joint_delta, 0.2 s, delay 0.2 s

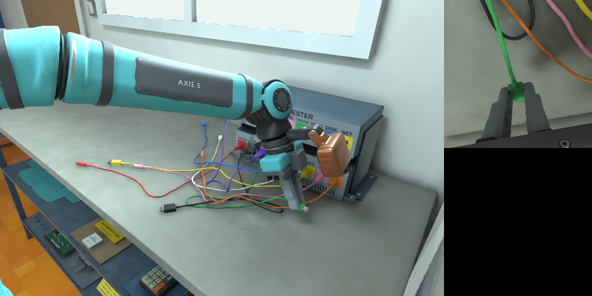R joints 19 -2 108 -26 66 77, 601 -285 68, 2 -43 -90, 100 4 0, 16. Base. Camera 99 -491 465, 68 57 -46, 65 -76 1

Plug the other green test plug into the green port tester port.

R490474475560448228484
